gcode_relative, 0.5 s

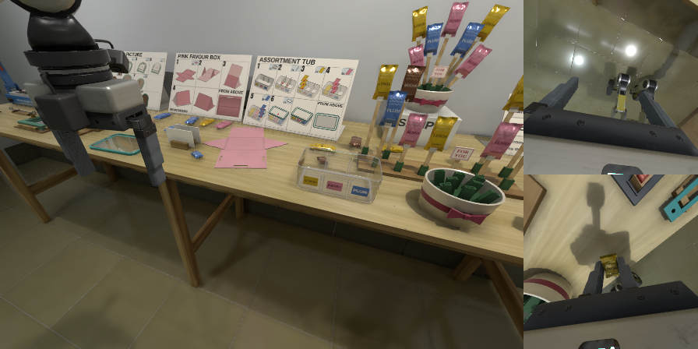R 508 -504 59, 0 0 -100, -66 -75 0, 26. L 341 272 177, 0 0 -100, 0 -100 0, 110. Base. Camera 127 18 341, 82 17 -54, 21 -98 0

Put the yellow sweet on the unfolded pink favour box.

T1 G91 G1 X-16.6 Y56.8 Z52.7 A0.4 B-0.1 C8.9 S21.1
